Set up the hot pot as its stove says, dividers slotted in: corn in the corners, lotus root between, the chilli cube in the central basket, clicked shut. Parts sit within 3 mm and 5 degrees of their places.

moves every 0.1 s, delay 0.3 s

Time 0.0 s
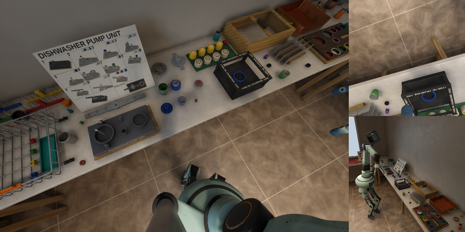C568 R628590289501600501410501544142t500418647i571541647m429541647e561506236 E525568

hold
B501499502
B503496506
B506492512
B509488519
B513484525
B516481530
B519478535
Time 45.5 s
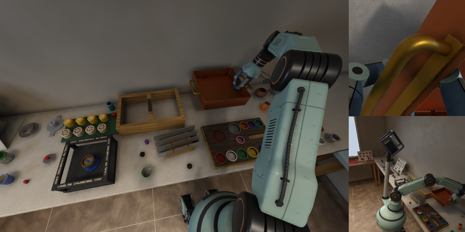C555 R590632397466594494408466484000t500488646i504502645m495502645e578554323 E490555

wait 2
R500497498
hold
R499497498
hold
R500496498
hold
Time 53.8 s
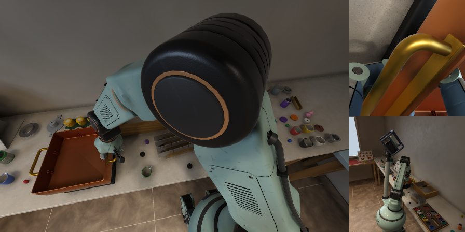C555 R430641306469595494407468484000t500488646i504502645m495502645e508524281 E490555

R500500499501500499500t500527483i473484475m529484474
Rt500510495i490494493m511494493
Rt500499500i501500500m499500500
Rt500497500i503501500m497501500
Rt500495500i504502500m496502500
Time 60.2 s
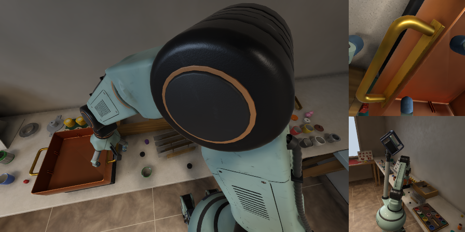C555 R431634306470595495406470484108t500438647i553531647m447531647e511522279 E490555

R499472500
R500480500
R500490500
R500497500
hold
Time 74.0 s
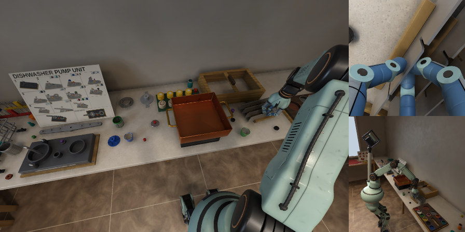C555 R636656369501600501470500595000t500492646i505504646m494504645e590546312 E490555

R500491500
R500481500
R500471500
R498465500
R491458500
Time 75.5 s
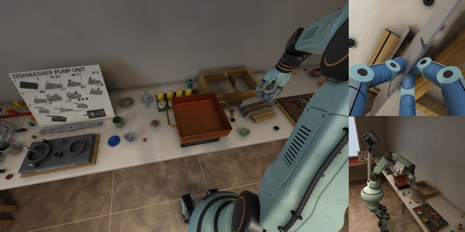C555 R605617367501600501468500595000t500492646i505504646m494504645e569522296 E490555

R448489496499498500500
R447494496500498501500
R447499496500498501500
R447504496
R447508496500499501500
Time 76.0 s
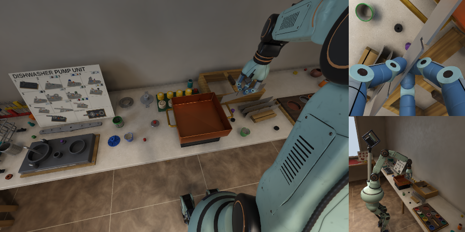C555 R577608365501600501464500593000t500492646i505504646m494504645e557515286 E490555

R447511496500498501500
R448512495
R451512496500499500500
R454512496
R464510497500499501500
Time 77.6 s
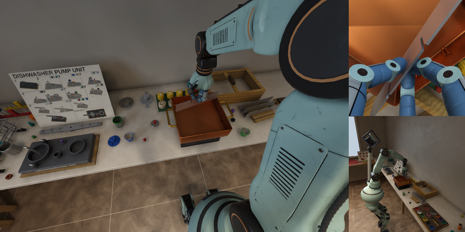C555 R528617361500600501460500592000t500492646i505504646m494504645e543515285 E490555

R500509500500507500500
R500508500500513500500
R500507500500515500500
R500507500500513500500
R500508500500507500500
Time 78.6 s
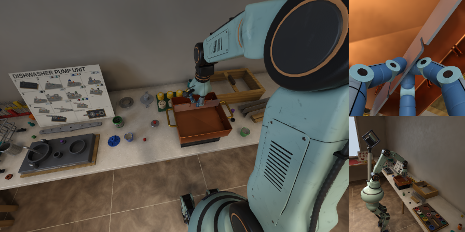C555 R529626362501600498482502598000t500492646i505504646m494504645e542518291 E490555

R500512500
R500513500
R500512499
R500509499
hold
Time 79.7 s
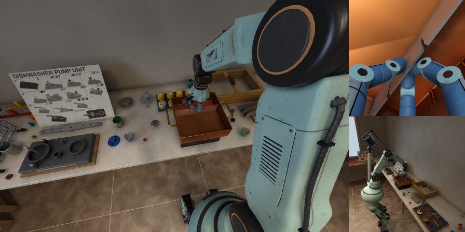C555 R529636362501600498481502598000t500492646i505504646m494504645e541520295 E490555

Rt500496500i503502500m497502500
Rt500492500i508504500m493503500
Rt500491500i509503500
Rt500495500m494502501
Ri504501500
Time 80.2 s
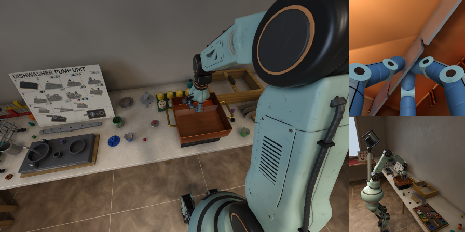C555 R529636362501600498481502598006t500488647i507507646m492506645e541520295 E490555

hold
hold
R500490500
R501479500m499500500
R504468501
R510463502
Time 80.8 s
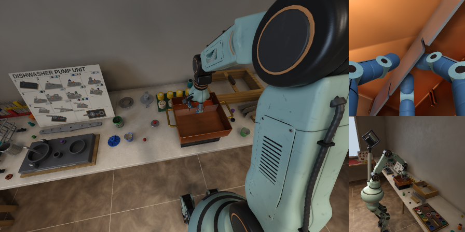C555 R529636362501600498481502598020t500482647i515509646m485509646e541520295 E490555

R526471504
R542484506
R550493508500499500500
R552500509500498500500
R552503508500498499500
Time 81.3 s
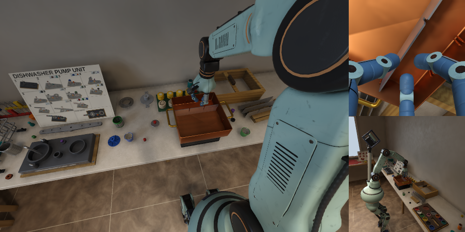C555 R534620363501600499481501598020t500482647i516509646m485509646e545516288 E490555

R553504508500498499500
R552506508501498500500
R552508508501498500500
R552510508500497499500
R552512508500497499500
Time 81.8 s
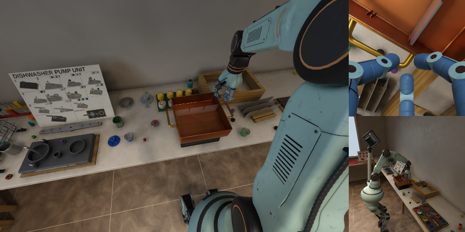C555 R563620367500600499478501598020t500482647i516509646m485509646e553517291 E490555

R551515508501498500500
R550516508501498500500
R549518507
R549520507500498499500
R548521508
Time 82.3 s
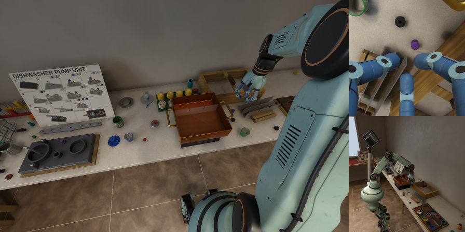C555 R591626371500600499474500597020t500482647i516509646m485509646e564524299 E490555

R547521508501499500500
R546521507501499500500
R543519507501498499500
R533515505
R522510503
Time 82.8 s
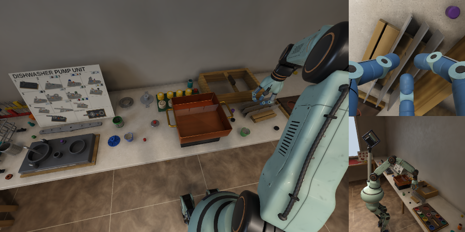C555 R619636375499600499471500596020t500482647i516509646m485509646e579536308 E490555

R511505502
hold
hold
hold
R499510499
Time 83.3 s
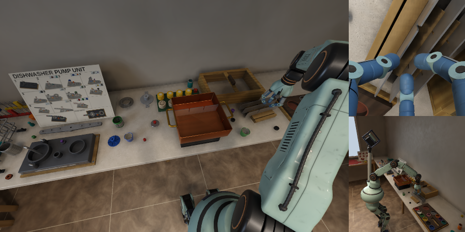C555 R634643377500600500469500595020t500482647i516509646m485509646e588545313 E490555

R499521499500501500500
R499524499
R499522499
R499517499
R500513500
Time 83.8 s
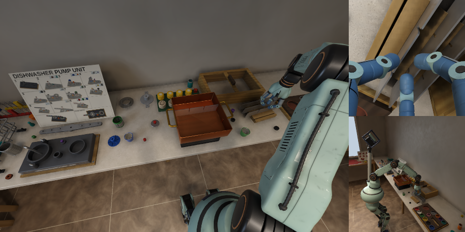C555 R634648377500600500470500595020t500482647i516509646m485509646e589547313 E490555

R500507500
R500502500
hold
hold
Rt500505500i496497500m504498500
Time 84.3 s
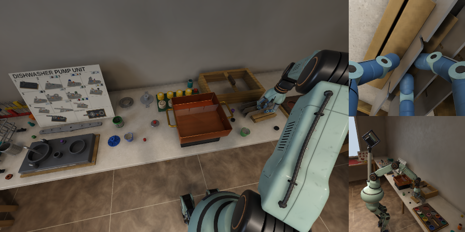C555 R634656377500600500470500595020t500482647i516509646m485509646e590550315 E490555

hold
Rt500505500
Rt500505500i496498500m504498500
Rt500505500i496498500m504498500
Rt500505500i496498500m504498500
Rt500501500i495497500m504497500
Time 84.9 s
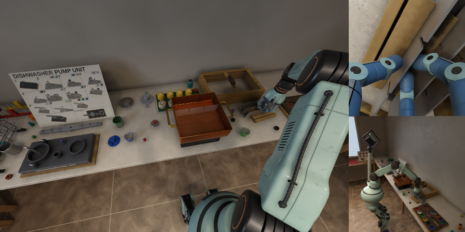C555 R634656377500600500470500595012t500486647i512507647m488507646e590550315 E490555

Rt500500499i495497500m499500500
Ri495496499
Rt500511495i491494494m510494494
Rt500519491i482489486m520488487
Rt500524486i476485479m526485480
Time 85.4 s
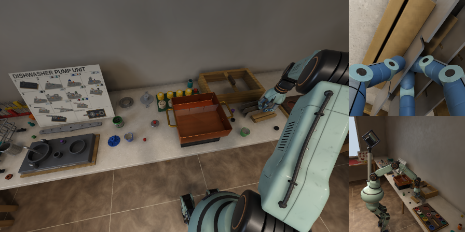C555 R634656377500600500470500595004t500489648i508505648m491505647e590550315 E490555

hold
hold
R500491501
R500482501
R500472500
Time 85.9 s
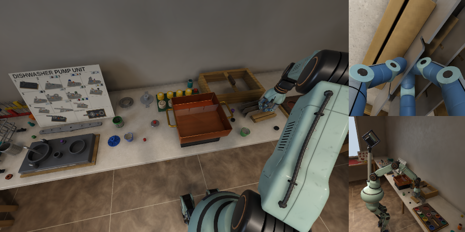C555 R634656376500600500470500595000t500492646i505504646m494505645e590550315 E490555

R498465499
R492457497
R483455494
R471459490
R462466487499499500500
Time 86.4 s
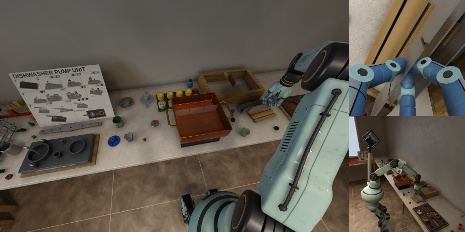C555 R633643376500600500470500595000t500492646i505504646m494505645e588545312 E490555

R457470486
R456472485500499501500
R456472485500498501500
R456473485
R454476484499499500500
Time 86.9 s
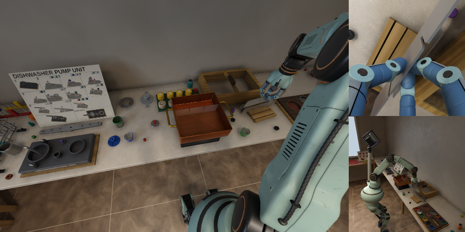C555 R615623370501600500469500595000t500492646i505504646m494505645e575529302 E490555

R453479484499498500500
R452483484
R451488483500498501500
R449494483
R449498483499498501500
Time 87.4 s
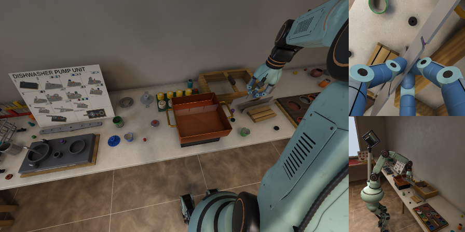C555 R590610362501600500466500594000t500492646i505504646m494505645e561516288 E490555

R450503483
R451508483500499501500
R451511483500498500500
R450513483
R452513484
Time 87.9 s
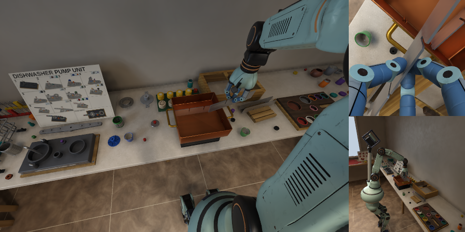C555 R562609353501600500463500593000t500492646i505504646m494505645e551510275 E490555

R457512486500499501500
R466509488
R477506492
R489503496
hold
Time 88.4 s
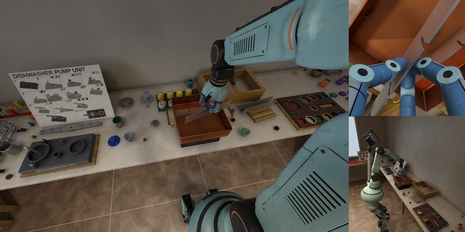C555 R537616344501600500461500592000t500492646i505504646m494505645e547509270 E490555

R500499501
hold
R500500500
R500505500498500501500
R500509501497501501500
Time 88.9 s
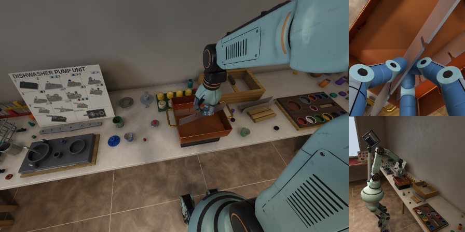C555 R532617343500600500461500592000t500492646i505504646m494505645e546509270 E490555

R500510501498503500500
R500509500500505500500
R500509499500511500500
R500509500500515499500
R500509501500513499500
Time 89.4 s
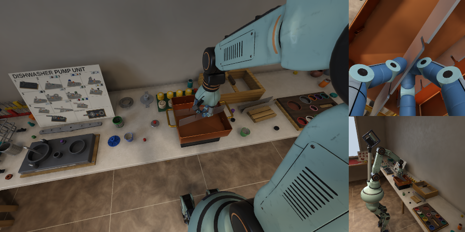C555 R532621343499600497464502593000t500492646i505504646m494505645e546510273 E490555

R500509500500508500500
R501509499
R501509499
R500509500
R500510501
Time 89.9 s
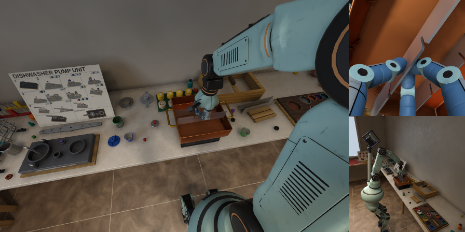C555 R532626343499600497483502599000t500492646i505504646m494505645e545511276 E490555

R500512500
R500514500
R500514500
R500510500
R500505500
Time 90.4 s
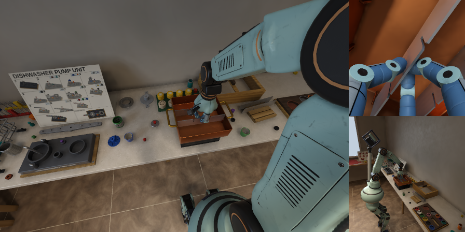C555 R532632343499600497483502598000t500492646i505504646m494505645e545512280 E490555

hold
hold
hold
R500501500t500515491i483489487m517489488
Rt500505498i495497497m505497497
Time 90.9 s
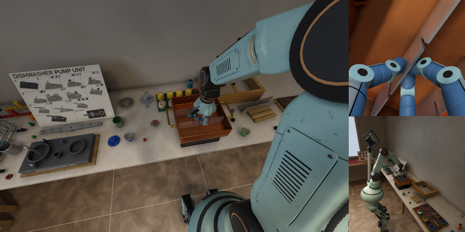C555 R532636343499600498483502598000t500492646i505504646m494505645e544513283 E490555

Rt500499500i501501500m499501500
Rt500497500i503501500m497502500
Rt500495500i505502500m496502500
Rt500491499i508503499m493503500
Ri508503500m494502501
Rt500496500m495502501
hold
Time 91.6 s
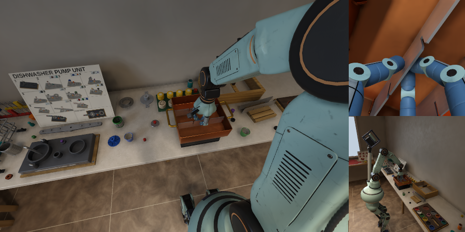C555 R532636343499600498483502598007t500487647i509507646m491507645e544513283 E490555

hold
Rm499500500
hold
hold
R500490500
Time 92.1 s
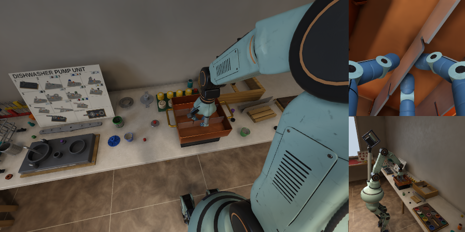C555 R532636343499600498483502598020t500482647i515509646m485509646e544513283 E490555

R500479500
R503468501
R509463504
R525471511
R540483517500499500500
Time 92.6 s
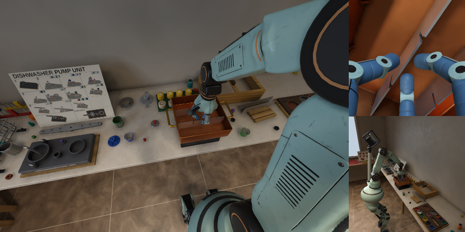C555 R532630343499600498483502598020t500482647i516509646m485509646e545512280 E490555

R547494521
R549500522500498500500
R549503522
R549505521501498499500
R549507521501497499500
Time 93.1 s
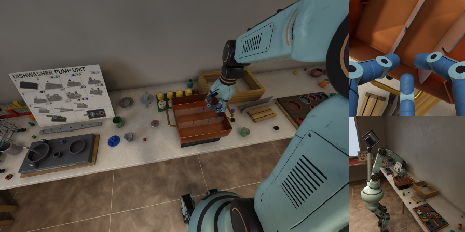C555 R551619351499600498482502598020t500482647i516509646m485509646e549511277 E490555

R549508521501497499500
R549511522501498499500
R548513521501498499500
R548515521501497499500
R548517521501497499500
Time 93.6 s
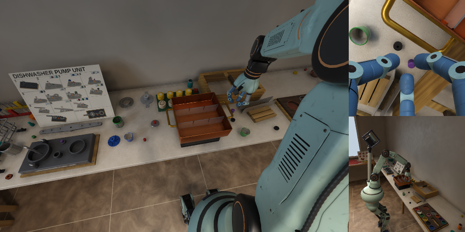C555 R578622362499600498477501597020t500482647i516509646m485509646e556516289 E490555

R546519520501498500500
R546520520501498500500
R545521520501498499500
R545522520501498499500
R544522519
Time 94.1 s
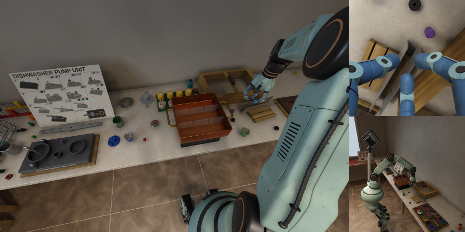C555 R604630373499600499473501596020t500482647i516509646m485509646e569527303 E490555

R540520518501499499500
R531515514
R521510509
R510505504
hold
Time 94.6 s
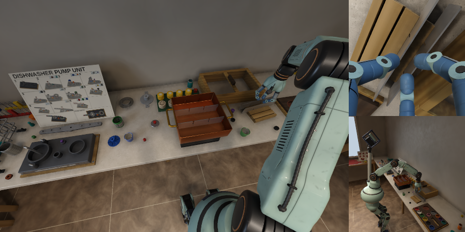C555 R627641383499600499470500595020t500482647i516509646m485509646e584545314 E490555

R500500500500500500500
R499500500
hold
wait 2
R500511500
R499521500501500499500
